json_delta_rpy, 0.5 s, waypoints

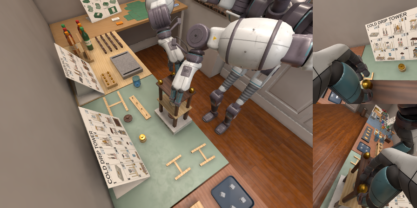R 674 -108 335, 1 -1 -100, 17 99 -1, 32, tips 21 32 153, 34 85 155, 9 84 155. L 758 29 332, 0 -1 -100, -86 -51 1, 32, tips 22 -31 153, 33 -84 155, 9 -84 155. Base. Camera 1063 317 861, -31 -49 -82, -81 58 -4

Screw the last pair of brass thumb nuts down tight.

{"right": {"position": {"x": -0.2, "y": 1.2, "z": -3.8}, "rotation": {"roll": 0.5, "pitch": 0.9, "yaw": 38.6}, "grip": 0.13, "thumb": {"thumb_x": 0.0, "thumb_y": 7.5, "thumb_z": 0.5}, "index": {"index_x": 0.0, "index_y": -9.3, "index_z": 0.1}, "middle": {"middle_x": 0.0, "middle_y": -9.3, "middle_z": 0.1}}, "left": {"position": {"x": 0.3, "y": -0.5, "z": -2.7}, "rotation": {"roll": 0.7, "pitch": 0.1, "yaw": 38.4}, "grip": 0.16, "thumb": {"thumb_x": 0.1, "thumb_y": -4.0, "thumb_z": 0.0}, "index": {"index_x": 0.0, "index_y": 9.3, "index_z": 0.0}, "middle": {"middle_x": 0.0, "middle_y": 8.4, "middle_z": 0.0}}, "base": {"forward": -0.1, "left": 0.0, "turn_left": 0.0}}
